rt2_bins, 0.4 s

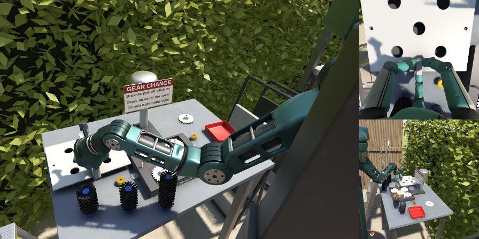R 6 597 52, 23 28 -93, 39 -90 -17, 18, tips 0 -13 151, 11 6 152, -23 14 151. Base. Camera -390 206 624, 79 22 -57, 33 -94 10

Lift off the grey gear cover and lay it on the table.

0 128 127 109 128 128 128 214 128 129 128 128 127 128 128 128 128 128 128 128
